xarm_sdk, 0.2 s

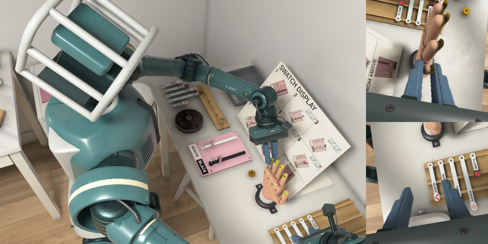R 535 -251 973, -12 52 -84, 98 22 0, 44. L 517 0 978, 11 -55 -83, -98 -18 -1, 13. Base. Camera 147 -567 1930, 9 62 -78, 99 -14 0
right.set_servo_cartesian([535.1, -251.3, 972.6, -179.7, -32.5, 102.4])
right.set_gripper_position(337)
left.set_servo_cartesian([517.4, 0.1, 978.3, -179.4, -34.2, -80.0])
left.set_gripper_position(100)
base.move(0.0, 0.0, 0.0)

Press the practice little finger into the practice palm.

right.set_servo_cartesian([534.9, -251.2, 972.7, -179.7, -32.5, 102.4])
left.set_gripper_position(1)
base.move(-0.1, 0.1, 0.0)
